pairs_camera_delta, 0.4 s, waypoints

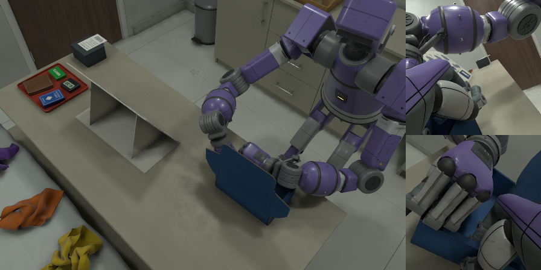R 106 134 1299, -3 64 77, 68 58 -45, 5, tips 15 21 123, 21 41 122, 6 42 122, -12 45 121. L 150 70 1341, -38 11 92, 67 72 19, 0, tips 35 -65 102, 21 -42 63, 6 -40 64, -10 -38 58. Base. Camera 1121, 3 -64 -77

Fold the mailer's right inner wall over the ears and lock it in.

R: position x=+0 y=+2 z=+0 rotation rx=-0.1 ry=+0.3 rz=-0.3 grip=-5 thumb thumb_x=+2 thumb_y=+13 thumb_z=-2 index index_x=-1 index_y=-3 index_z=-1 middle middle_x=-1 middle_y=-5 middle_z=-3 ring ring_x=+0 ring_y=+0 ring_z=+0 | L: position x=+0 y=+10 z=+13 rotation rx=+0.5 ry=+1.5 rz=-1.0 thumb thumb_x=+0 thumb_y=-1 thumb_z=+0 index index_x=+0 index_y=+1 index_z=+1 middle middle_x=+0 middle_y=+2 middle_z=+0 ring ring_x=+0 ring_y=+0 ring_z=+0 | base forward=+0 left=+0 turn_left=+0.0
